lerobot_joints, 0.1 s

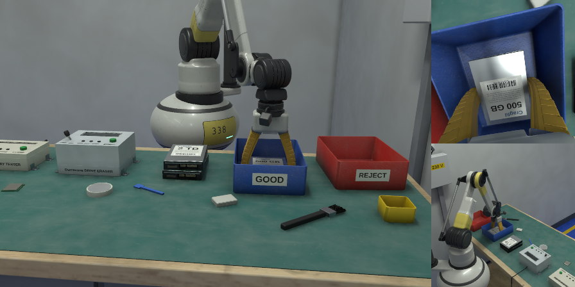R joints 17 45 153 0 90 27, 529 -149 872, 0 0 -100, -69 -72 0, 98. Torso joints 178. Camera 1197 -859 1249, -75 60 -29, 63 78 0
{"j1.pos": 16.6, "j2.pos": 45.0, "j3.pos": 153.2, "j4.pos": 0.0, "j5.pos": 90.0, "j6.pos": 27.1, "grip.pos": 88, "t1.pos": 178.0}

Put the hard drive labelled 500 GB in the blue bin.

{"j1.pos": 16.6, "j2.pos": 45.7, "j3.pos": 153.7, "j4.pos": 0.0, "j5.pos": 90.1, "j6.pos": 27.0, "grip.pos": 76, "t1.pos": 178.0}
